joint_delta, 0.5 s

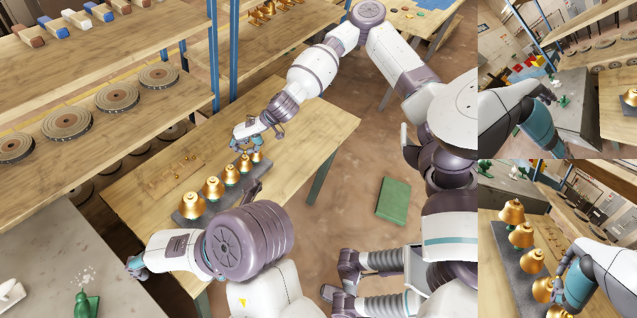R joints 139 55 -123 127 -127 54 -106, 653 -163 144, 0 0 -100, 98 22 0, 0, tips 24 42 133, 27 70 136, 9 56 78. L joints 107 75 -44 123 75 -102 54, 593 399 437, 0 -1 -100, -97 -24 0, 119, tips 21 14 152, 30 -130 154, 6 -130 154. Torso joints 439. Base. Camera 445 544 992, 20 -61 -77, -94 -34 3

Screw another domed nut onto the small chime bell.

R493500500498494497502500t501509496i502491495m500500500 B500500500
